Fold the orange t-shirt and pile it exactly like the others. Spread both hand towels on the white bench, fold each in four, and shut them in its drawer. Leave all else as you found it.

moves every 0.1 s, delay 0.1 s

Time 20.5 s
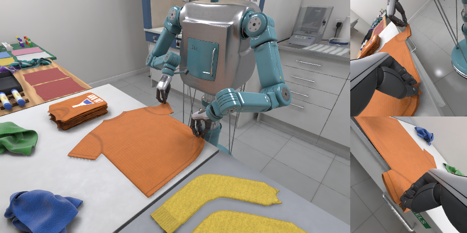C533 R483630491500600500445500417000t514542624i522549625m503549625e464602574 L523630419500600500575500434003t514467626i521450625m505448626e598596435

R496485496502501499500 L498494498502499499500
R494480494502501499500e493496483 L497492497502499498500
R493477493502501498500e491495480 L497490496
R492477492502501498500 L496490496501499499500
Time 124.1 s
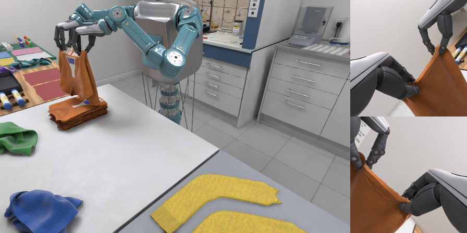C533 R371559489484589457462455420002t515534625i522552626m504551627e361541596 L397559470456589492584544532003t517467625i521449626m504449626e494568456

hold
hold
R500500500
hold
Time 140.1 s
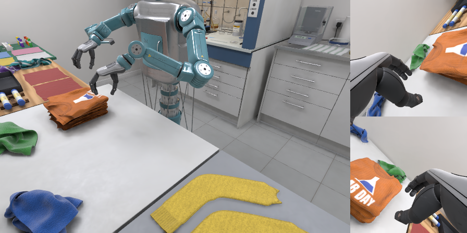C533 R377589512482596477441471425050t515514625i521579625m504579625e364563605 L422594445476597491589526538050t515485625i521420625m504421626e523581459

R484492497506502495500 L486498467502497495500
R484493496505502496500 L485498469502497495500
R484494496505502496500 L485499471502497495500
R485495496505502496500 L485499473502497496500
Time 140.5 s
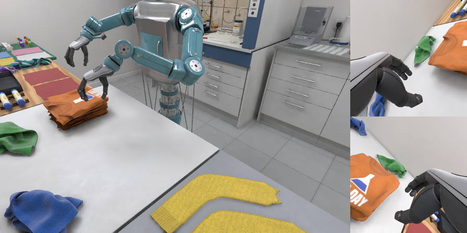C533 R371585511489598485437482425050t515514625i521579625m504579625e363559603 L416593431484599494589517543050t515485625i521420625m504421626e512576456

R486496495504502497500 L485499474501497496500
R486496495504502498500 L484500475501498496500
R489498497503501498500 L488500481501498497500
L494500491
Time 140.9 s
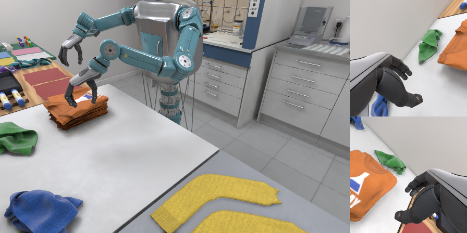C533 R365583510493599492434490425050t515514625i521579625m504579625e363556600 L410593420491600496588510546050t515485625i521420625m504421626e500571455

R499499500
hold
hold
L500500500
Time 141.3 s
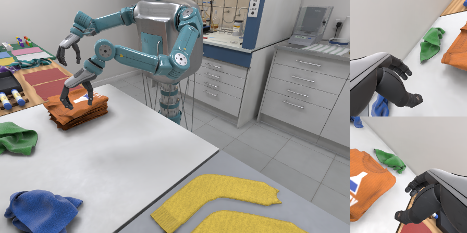C533 R363583509494600493434491425050t515514625i521579625m504579625e363556599 L409593418492600496588509547050t515485625i521420625m504421626e498569455

hold
R497503498499500499500t500495500i500505500m500505500 L500501502501500501500t500505500i500496500m500495500
R491507495498501496500 L500504504504499502500
R485511493496501494500 L500507507506497503500i500496500
R483514491494501492500e501505506 L499508510508497504500
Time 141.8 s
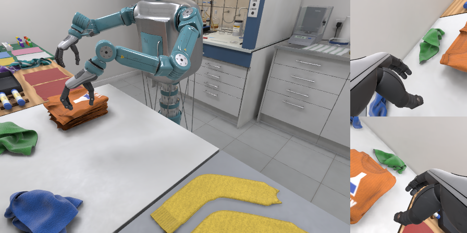C533 R362584508496600492433492426057t515511625i521582626m504583625e363557600 L409594419491600498587509548056t515489625i521417625m504417626e498570455

R481518489493502491500 L499510512510497505500
R479521488493502490500 L498514513511496506500
R478525487492502488500 L497517514513495507500
R478528486491502487500 L495520516514494508500
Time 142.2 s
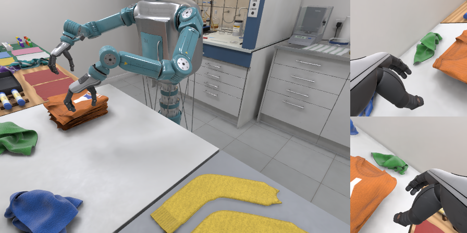C533 R354593503511598482431495428060t515509625i521584625m504584625e364560602 L408599425482598513584508554059t515490625i521416625m504416625e500574457

R480530486490502486500 L494522517515494508500
R482531487490503486500 L493523517515494508500
R485531488491502488500 L492523516513495507500
R491530488492501491500 L491523515511495506500
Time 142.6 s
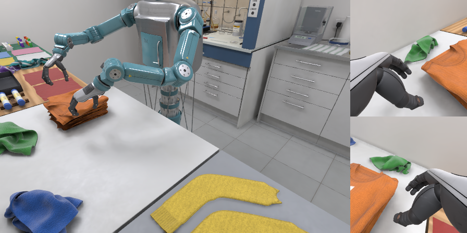C533 R346605497530590468428500431060t515509625i521584625m504584625e366567600 L404608433470590532578504563059t515490625i521416625m504416625e502582462

R497527487493501494500 L491522514508496504500
R501524487495501496500 L491520512506497503500
R503521488496500497500 L492518510505498502500
R503518489497500497500 L493515508504498502500
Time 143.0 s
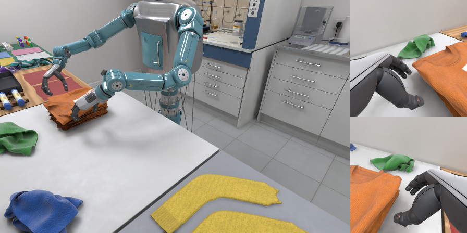C533 R345616491537584460427500431060t515509625i521584625m504584625e370573596 L400617438463584540574501567059t515490625i521416625m504416625e501587467

R503513493498500498500 L495511507503498502500
R502506497
hold
hold
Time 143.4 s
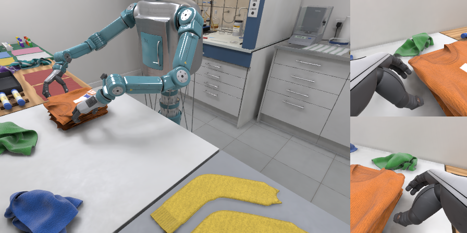C533 R346620488539582458427500431060t515509625i521584625m504584625e372575592 L399620441460582542573500569059t515490625i521416625m504416625e500590469

hold
hold
R500500499 L500500499
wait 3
R501500499 L499500502
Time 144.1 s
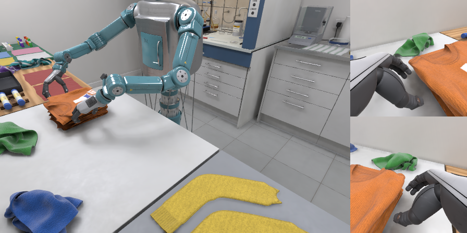C533 R346620488539582459427500431060t515509625i521584625m504584625e372575592 L399620440460582542573500569059t515490625i521416625m504416625e500590469

R502500498 L497500503
R503500497 L495501504
R503500497 L495501505
R504501497 L494501507
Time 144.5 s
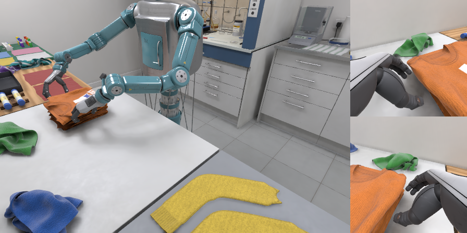C533 R347620487539582459427500431060t515509625i521584625m504584625e373575592 L397620442460582542573500569059t515490625i521416625m504416625e499590470

R504501496 L494500507
R504501495 L493500507
R504500495 L492500508
R505500495 L492500509
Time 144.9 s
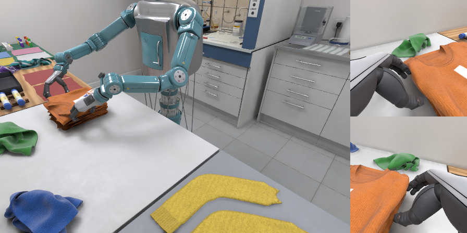C533 R349620485539582459427500431060t515509625i521584625m504584625e373576590 L395621445460582542573500569059t515490625i521416625m504416625e498590471

R505500495 L492500509
R505499495e499498498 L492500509
R505499495e499498498 L491500509
R504500496e500499497 L492500509
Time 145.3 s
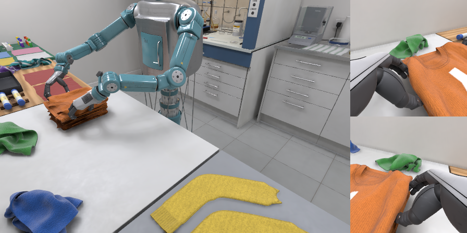C533 R351620483539582458427500431060t515509625i521584625m504584625e373576589 L391620448460582542573500569059t515490625i521415625m504416625e495591472

R505500495t501500500 L493499507
R505501495 L494499507i500501500
R505501495 L494500507m501499500
R505501496t502501500 L494502507
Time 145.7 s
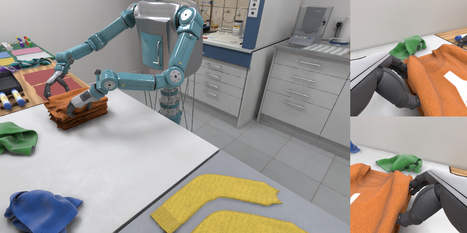C533 R352620482539582459427500432060t514509625i521584625m503584625e373575588 L389619451460582541572501569059t515490625i521416625m503417625e493591473

R505500496t501500500m501500501 L495502506
L497502504m501498501
Rm501500501
R502502499
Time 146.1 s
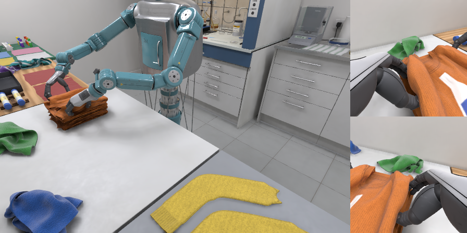C533 R353619481539582458427500432060t516509625i521584625m504584625e374575587 L387619453460582542573501569059t515490625i521416625m505416625e492591474

hold
Rt499500500
Lm499500500
hold
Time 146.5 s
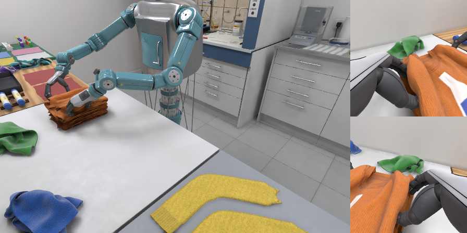C533 R353619481539582458427500431060t515509624i521584625m505584626e374575587 L387619453460582542573500569060t515490625i521416625m505415626e492591474

Rm499500500 Lm499501500
Lm500501500
hold
Ri499501500
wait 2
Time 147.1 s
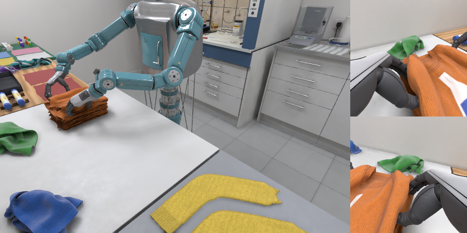C533 R353619481539582458427500431060t515509624i521584625m504584626e374575587 L387619453460582542573500569059t515490625i521416625m504416625e492591474

hold
Rm500500499
Ri501500500 Lm499500500
R499500500
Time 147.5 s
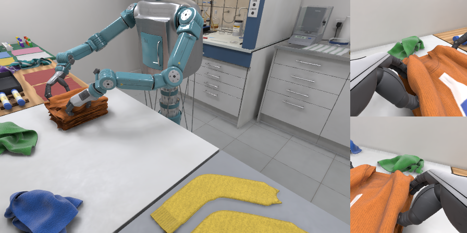C533 R353620481539582458427500431060t515509624i520584625m504584625e374575587 L387619453460582542573501569059t515490625i521416625m505416625e492591474

R498500502 L502501498
R496499503m500500501 L504501496
R496499504 L506501494
R495498505 L507500493m499499500
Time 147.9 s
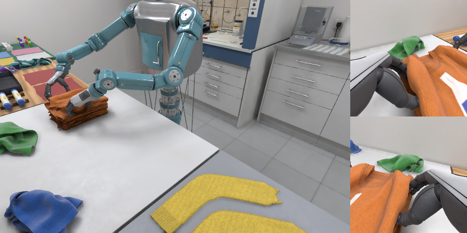C533 R353620482539582459427500431060t515509624i521584625m504584625e374575588 L388619452460582542573501569059t515490625i521416625m504416625e493591474

R494498506 L508499492
R493497507 L509498491
R493496507 L509496490
R493495507 L509495490m501500500
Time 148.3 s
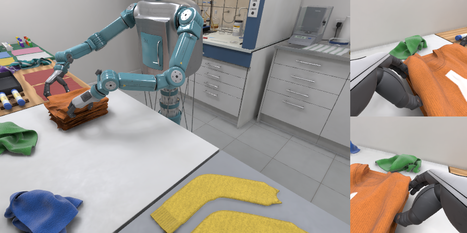C533 R350619484539582459427500431060t515509624i521584625m504584626e373575590 L391619448460582542573500569060t515490625i521416625m503415625e495591472

R493493507 L509494490
R493492507 L509493490
R494492507 L508492491
R494493506 L508492492
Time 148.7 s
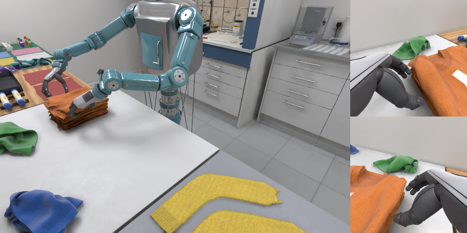C533 R347616487539582458427500431060t515509624i521584625m504584626e371574592 L395616444460582542573500569060t515490625i521416625m504415625e498590470

R495493505 L506492494
R496493503 L505493495
R497494503 L504494495
R497496503 L503496496
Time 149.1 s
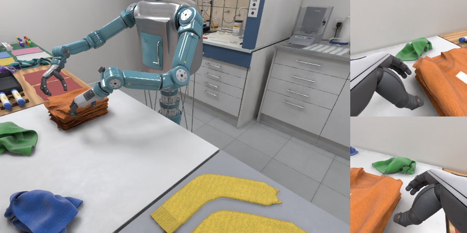C533 R345613489539582458427500431060t515509624i521584625m504584626e370573594 L398613441460582542573500569060t515490625i521416625m504415625e499589468

R498498502 L502498498
hold
L500500500
hold
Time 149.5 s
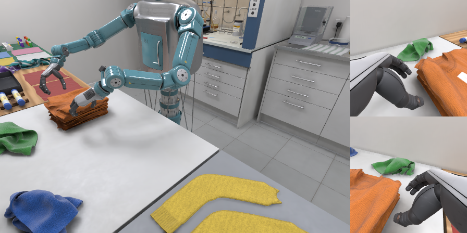C533 R344612490539582459427500431060t515509624i521584625m504584626e370572595 L399612440460582542573500569060t515490625i521416625m504415625e500588468

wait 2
R502496498501499501500 L496496502498501498500
R504492496503498503500 L493492504496503497500
R505490494504497505500 L491490505495504496500
R505491494504496505500 L491492505495504496500
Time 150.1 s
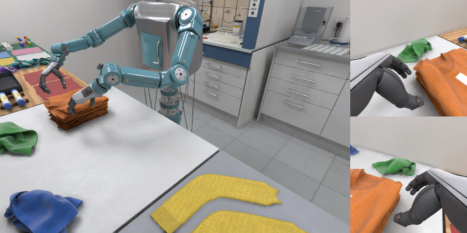C533 R345610489538584462429500430060t515509624i521584625m504584626e369571594 L397610441464584540575500567060t515490625i521416625m504415625e498587467

R506492493504495505500 L489492506495504496500
R507493492505495506500 L488492507494504495500
R508493490506495507500 L487493508493505494500
R509494489507495507500 L487494508492506494500
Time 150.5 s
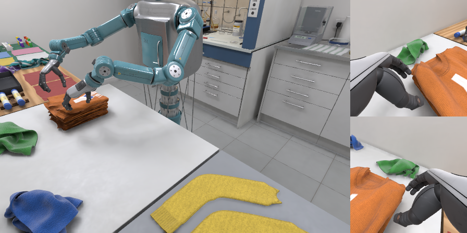C533 R348607486533590470434499425060t515509624i521584625m504584626e369568590 L393607444472590535579501562060t515490625i521416625m504415625e493583466

R510496489507494508500 L486496509492506494500
R509498488507494508500 L485498510491505493500
R510502486507496508500 L484502511491504493500
R511506484507499508500 L484506511491502494500
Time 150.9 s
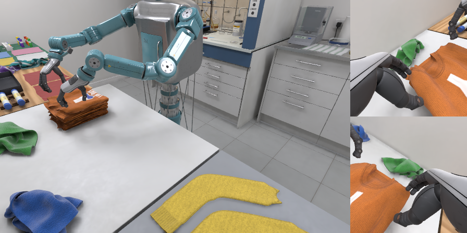C533 R351606482524595482440500420060t515509624i521584625m504584626e370564583 L387606447483595525583500555060t515490625i521416625m504415625e485579466

R509510487506500508500 L487510509492500495500
R507511490504500507500 L491511507494500496500
R504512495502500504500 L495512505496500498500
R502512497e503501496 L497512503
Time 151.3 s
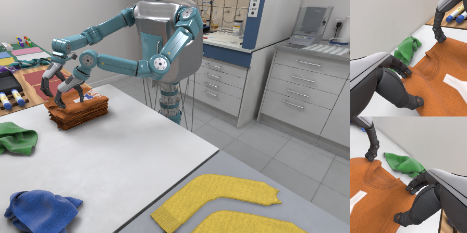C533 R354610477514598489440500420060t515509624i521584625m504584626e373563575 L383610451490598515584500554060t515490625i521416625m504415625e478577469

R502513499 L499513502
R501512499 L499512501
R501512500 L500512501
R500510500 L500510500
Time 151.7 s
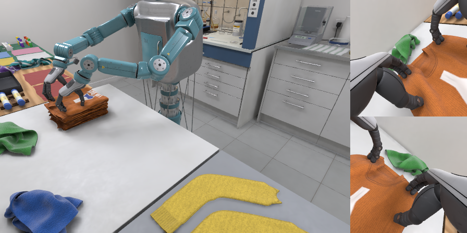C533 R355615477514598489440500420060t515509624i521584625m504584626e374565573 L382615451490598514584500555060t515490625i521416625m504415625e478578471

R500507500 L500507500
Li500499500
hold
Rt501500500
hold
Lt500501499
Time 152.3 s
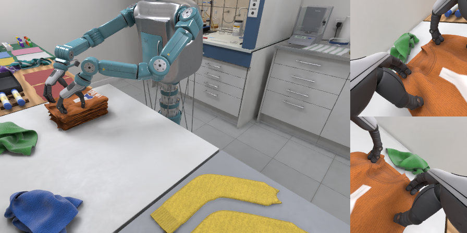C533 R355617477514598489440500420060t515509624i521584625m504584625e375566573 L382617451490598514584500555060t515490624i521416625m504415625e478579472

hold
Rm500501500
hold
Lm500501501
Lt501501501
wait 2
R499493500 L500493500
R499485500 L500484500
R499478501 L501477499m500499499
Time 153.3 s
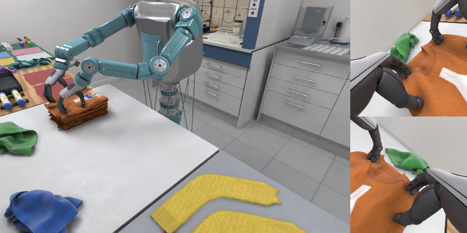C533 R355616477514598489440500420060t515509624i521584625m504584625e375565573 L382616451490598514584500555060t515491625i521416625m504416626e478579472

R499475502 L502475498e500490491
R499473504501501502500 L504477495498500500500t499499500
R500472507501501504500 L506480492496500500500
R502471514501501506500 L511481487493501501500
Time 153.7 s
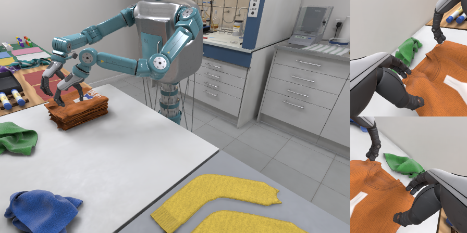C533 R354606478513599490440499420060t515509624i521584625m504585625e372562575 L383607450490599513584501555061t516491625i521415625m504415625e478576468

R505471521501501507500e486486520 L516482481492501501500
R507475528502501507500e486488525 L521486474492501501500
R508479532502501506500 L522489470493501501500
R509483532501502505500 L522492470494501500500
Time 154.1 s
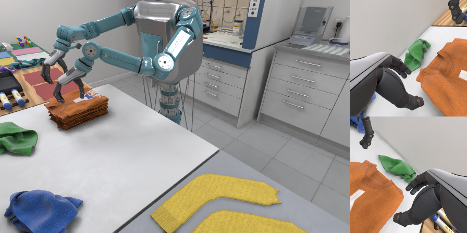C533 R356595486503600491439495421060t516509624i521584625m504585625e367557583 L389599442489599503584508553060t515491625i521415625m504415625e484574464

R508487531501501504500 L521495472495500500500
R507492527502501503500 L519497475495500500500
R506494523502501503500 L516499479496500500500
R504497513 L509500488
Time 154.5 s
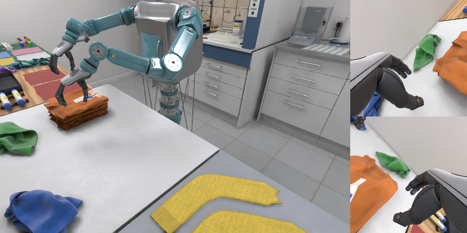C533 R359589499496600492438491422060t516509624i521584625m504585625e364556593 L398597430488599495584513552060t515491625i521415625m504415625e492573459

hold
R500500500
hold
hold
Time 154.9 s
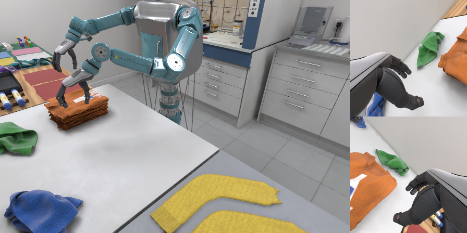C533 R360588502494600493438491422060t516509624i521584625m504585625e363555595 L400597427488599493585514552060t515491625i521415625m504415625e494573458

R500500500 B500502497
L500500500 B501508486
B502516471
B503525456
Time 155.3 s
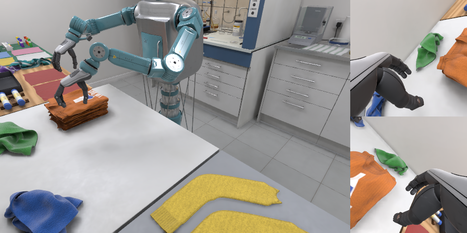C533 R359588504494600494435491424060t516509624i521584625m504585625e364555596 L397597428488599493586514549060t515491625i521415625m504415625e493573457

B505531445
B506535436
B506538431
B506538430
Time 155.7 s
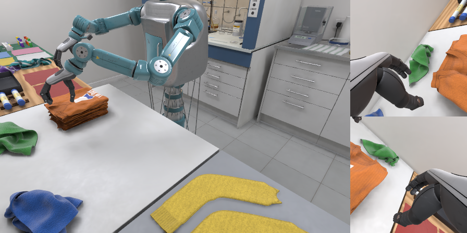C533 R356588516493600495423491437060t516509624i521584625m504585625e376555605 L380597434487599496593513533060t515491625i521415625m504415625e481573447

B506537433
B506534439
B505529448
B503521460
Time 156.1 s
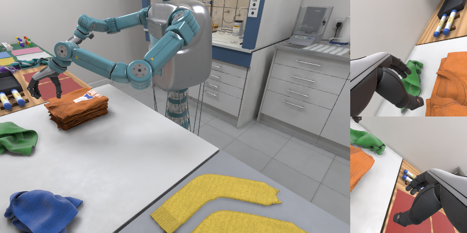C533 R356588529492600496412491453060t516509624i521584625m504585625e394555613 L363597444487599498598513514060t515491625i521415625m504415625e463573437

B502514474
B501506488
hold
hold
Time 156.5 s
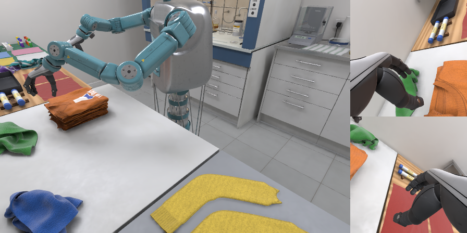C533 R356588534492600497409491460060t516509624i521584625m504585625e401555615 L357597448487599499599513507060t515491625i521415625m504415625e455573434

hold
hold
hold
hold
L506500492500500501500t500499500i500503500m500502500
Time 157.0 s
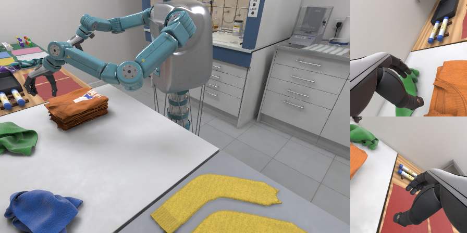C533 R356588534492600497409491459060t516509624i521584625m504585625e401555615 L357597448486599499599514507060t515491625i521415625m504415625e455573434

L512500483500500503500t500496500i500505500m500505500
L515501478500501504500i500505500
L515502477500501504500t500496500i500505500m500505500
L515503476500501504500t500496500m500504500
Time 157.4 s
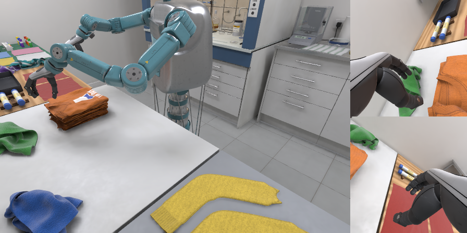C533 R356588534492600497409491459060t516509624i521584625m504585625e401555615 L361597443483599499598517507054t515488625i521420625m504419625e461575429

L515503475499500505500t500501500i500500501m500499500
L516505473499500505500t500496500i500503500m500501500
L516506472500501506500t500498500i500501500m500501500
L514508472500501506500t500497499i500503499m500501500
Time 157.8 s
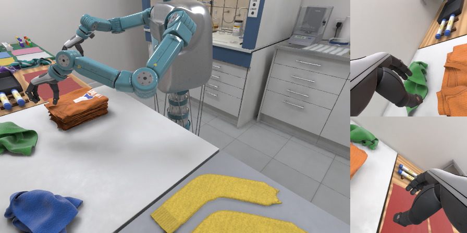C533 R356588534492600497409491459060t516509624i521584625m504585625e401555615 L367598432476597498597524506050t515486625i521422626m504421625e471577423

L513509472500501506500t501492499i500505499m500504500
L511510473499501506500t500499500i500499500m500501500
L508511475499501507500t500501500
L505514478500501508500
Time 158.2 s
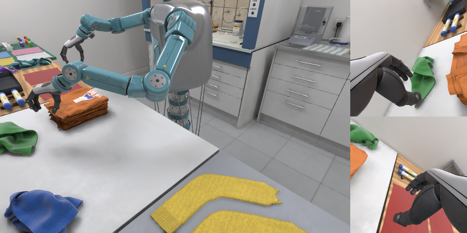C533 R356588534492600497409491459060t516509624i521584625m504585625e401555615 L372602420468595498594532504039t516480624i521426625m504424625e482577418

L504516480500501508500i500499500
L502519482500500508500
L500522483499500508500
L499525485499501508500
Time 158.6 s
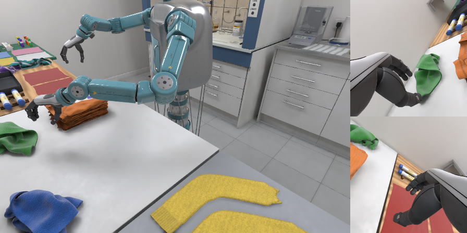C533 R356588534492600497409491459060t516509624i521584625m504585625e401555615 L373607413458591499591542503044t515483624i521423625m504423625e488579418

L499526487500501508500
L498524488500500507500
L497523489500500506500
L495522491499500506500
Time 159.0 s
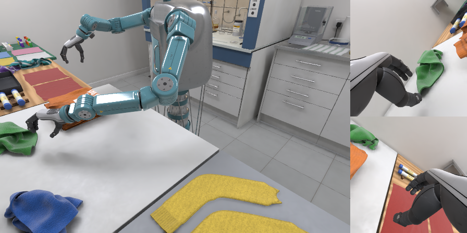C533 R356588534492600497409491459060t516509624i521584625m504585625e401555615 L373618406447585499585553502045t515483624i521423625m504423625e488580419

L495521493499500505500
L498514496
hold
L500500500500500501500
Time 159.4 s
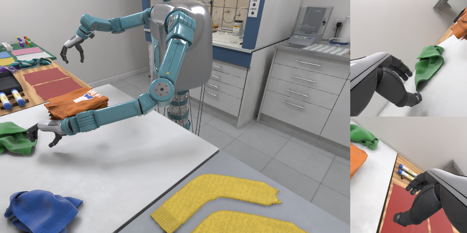C533 R356588534492600497409491459060t516509624i521584625m504585625e401555615 L371626403442581499581558502045t515483624i521423625m504423625e484587425

hold
hold
hold
hold
hold
